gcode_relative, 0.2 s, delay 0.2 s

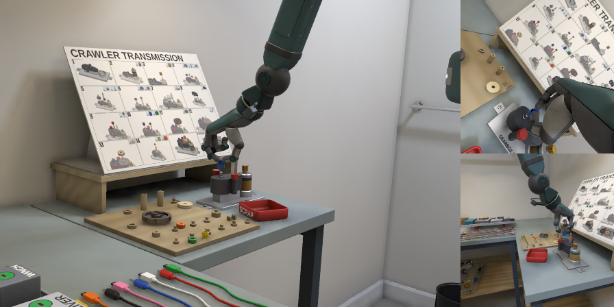R 633 -105 99, 2 -8 -100, 99 -10 3, 2, tips 18 34 107, 18 58 108, 6 45 63. Base. Camera 125 1036 336, 39 -91 -17, -92 -40 5

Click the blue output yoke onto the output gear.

G91 G1 X-0.1 Y-0.1 Z-6.3 A0.0 B0.0 C0.0 S0.0
